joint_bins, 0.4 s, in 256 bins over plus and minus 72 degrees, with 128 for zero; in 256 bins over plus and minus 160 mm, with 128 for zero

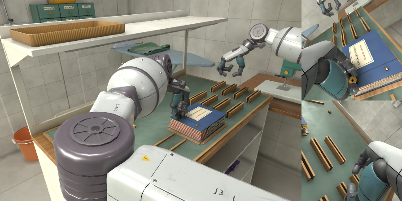R joints 129 51 -79 62 105 -71 -33, 928 -431 126, 1 0 -100, 75 66 0, 14, tips 24 34 133, 26 82 135, 9 54 93. L joints 135 34 -94 87 110 -56 -23, 825 10 87, 1 0 -100, -32 95 0, 13, tips 21 -40 153, 34 -75 155, 8 -73 153. Torso joints 285. Base. Camera 236 527 519, 76 -49 -43, -55 -83 -2

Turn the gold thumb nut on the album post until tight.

128 128 128 128 128 128 128 29 128 128 128 128 128 128 128 128 128 124 125 133 119 138 117 102 0 127 128 128 128 128 128 128 127 129 128 128 128 128
